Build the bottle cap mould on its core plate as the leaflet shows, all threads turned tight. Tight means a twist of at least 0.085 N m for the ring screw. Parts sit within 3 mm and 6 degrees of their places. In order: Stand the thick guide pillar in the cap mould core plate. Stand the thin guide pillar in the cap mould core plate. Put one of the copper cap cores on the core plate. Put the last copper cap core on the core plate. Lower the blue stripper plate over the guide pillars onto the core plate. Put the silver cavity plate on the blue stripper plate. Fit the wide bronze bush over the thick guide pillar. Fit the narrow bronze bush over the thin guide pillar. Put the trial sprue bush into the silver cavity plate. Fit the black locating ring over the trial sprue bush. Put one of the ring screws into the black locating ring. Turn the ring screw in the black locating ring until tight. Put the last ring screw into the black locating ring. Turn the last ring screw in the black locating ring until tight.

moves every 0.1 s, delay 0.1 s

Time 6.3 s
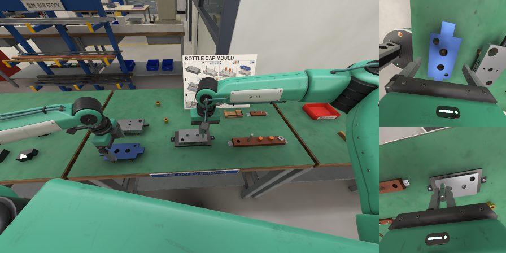C550 R513615338502600500400502494015e604543315 L422623324500600500495500600107e345557273

R454498499e455500514
R459500499e459501511
R472504499e472504507
R485508499
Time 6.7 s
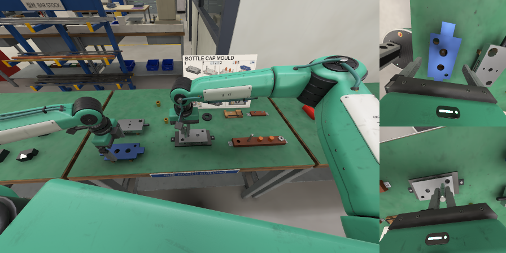C550 R494615338502600500400502494015e586543321 L423623324500600500495500600107e345557273

R495506500
hold
hold
hold
hold
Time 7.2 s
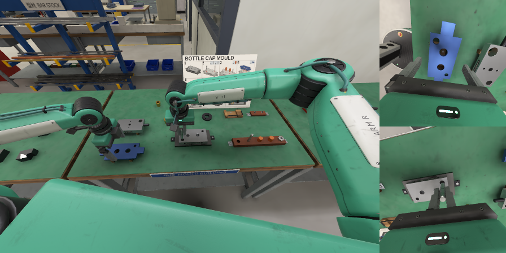C550 R492618338501600500400501494015e582544323 L423623324500600500495500600107e345557273

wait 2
R502504498
R503508497499499501500
R502509497
R501507498
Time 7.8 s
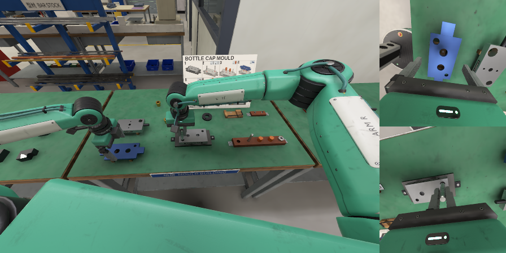C550 R492620338501600500400501494015e582546323 L423623324500600500495500600107e345557273

R501508499
R501509499
R501511498
R501509498
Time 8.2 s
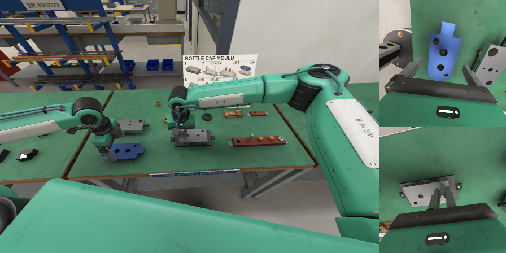C550 R493624338500600500400500494015e583548323 L423623324500600500495500600107e345557273

R501505498
R501501498
hold
hold
R501500498500500500513
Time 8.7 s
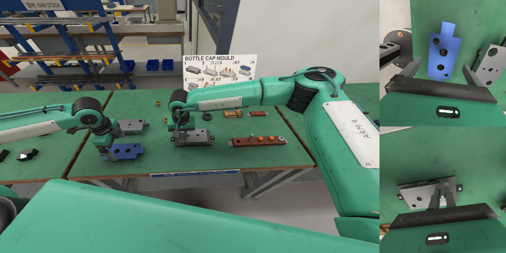C550 R492626338500600500400500494015e582550323 L423623324500600500495500600107e345557273

hold
hold
hold
hold
hold
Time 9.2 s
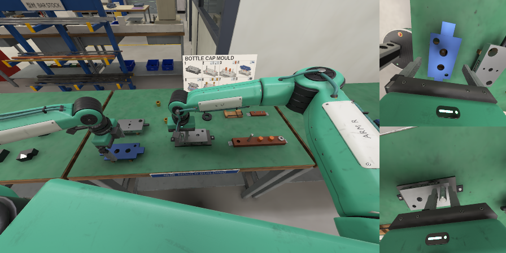C550 R493627337500600500400500494028e582550323 L423623324500600500495500600107e345557273

R501490499
R501480499
R501474499
R504474499
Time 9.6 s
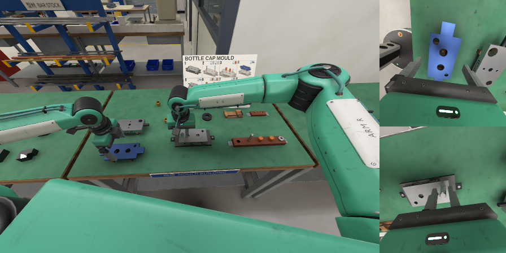C550 R493621338500600500400500494028e583548323 L423623324500600500495500600107e345557273

R520479499
R539486499
R551493499500501500500e545493486
R555497499
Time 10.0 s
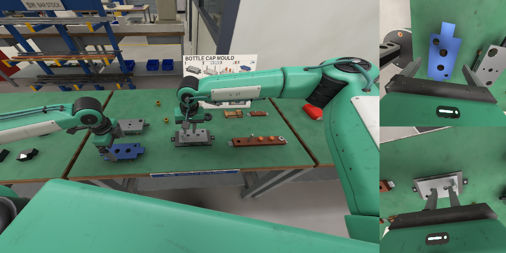C550 R504614338500600500400500494028e591543320 L423623324500600500495500600107e345557273

R555498499
R555498499500500499503
R554499499
R554499499
